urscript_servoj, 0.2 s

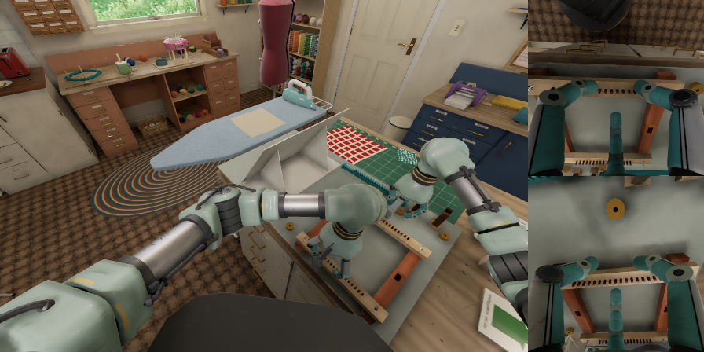R joints 51 40 -36 77 106 -133 -122, 553 -377 988, 0 4 -100, -99 -15 -1, 54, tips 0 -35 147, 30 17 146, -31 18 146. L joints 63 -9 -79 93 112 -133 42, 366 -145 991, 0 1 -100, 22 98 1, 55, tips 0 35 146, 31 -18 147, -30 -18 147. Torso joints 504. Base. Head 7 44. Camera 107 5 1542, 71 8 -70, 11 -99 0
servoj([0.8957, 0.7043, -0.6214, 1.3412, 1.8449, -2.3278, -2.1236]) # right
rq_move(158) # right
set_thumb([0.000, -0.035, 0.147]) # right
set_index([0.030, 0.017, 0.146]) # right
set_middle([-0.031, 0.018, 0.146]) # right
servoj([1.0950, -0.1571, -1.3783, 1.6157, 1.9487, -2.3265, 0.7254]) # left
rq_move(157) # left
set_thumb([0.000, 0.035, 0.146]) # left
set_index([0.031, -0.018, 0.147]) # left
set_middle([-0.030, -0.018, 0.147]) # left
set_torso([0.504])
set_base([0.000, 0.000, 0.0000])
set_head([0.1140, 0.7753])

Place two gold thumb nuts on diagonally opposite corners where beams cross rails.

servoj([0.9616, 0.6425, -0.5703, 1.1065, 1.7023, -2.2872, -2.1587]) # right
set_thumb([0.000, -0.034, 0.146]) # right
set_index([0.030, 0.017, 0.147]) # right
set_middle([-0.031, 0.018, 0.147]) # right
servoj([1.0908, -0.0601, -1.3038, 1.5908, 1.9435, -2.3452, 0.6527]) # left
rq_move(156) # left
set_thumb([0.000, 0.035, 0.147]) # left
set_torso([0.503])
